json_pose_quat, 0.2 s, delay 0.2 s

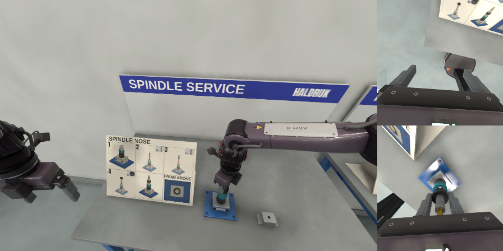R 468 -157 154, 0 0 -100, 71 -71 0, 37. L 362 363 314, 0 0 -100, 0 -100 0, 110. Base. Camera 143 -2 717, 80 -3 -61, -3 -100 0
{"right": {"position": [0.468, -0.157, 0.154], "rotation": [0.000, 0.924, 0.383, 0.000], "gripper": 0.037}, "left": {"position": [0.362, 0.363, 0.314], "rotation": [0.001, 1.000, 0.000, -0.001], "gripper": 0.110}, "base": [0.000, 0.000, 0.000]}

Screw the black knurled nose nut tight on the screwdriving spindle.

{"right": {"position": [0.467, -0.157, 0.153], "rotation": [0.001, 0.999, -0.052, 0.002], "gripper": 0.000}, "left": {"rotation": [0.001, 1.000, 0.000, 0.000]}}
